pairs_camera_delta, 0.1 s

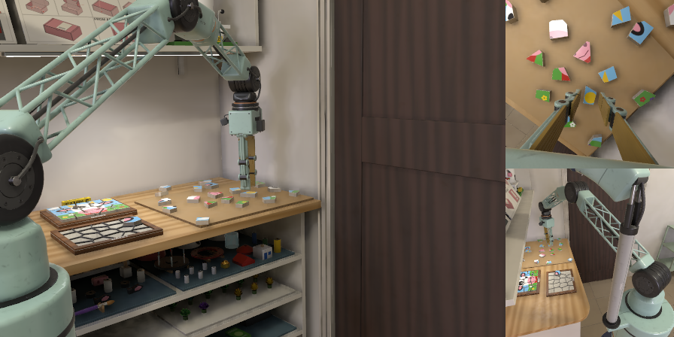R -16 41 1756, 3 98 18, 30 -19 94, 47. Base. Camera 425, -3 -98 -18

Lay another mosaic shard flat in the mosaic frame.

position x=-1 y=+3 z=+1 rotation rx=+0.2 ry=+0.1 rz=-0.1
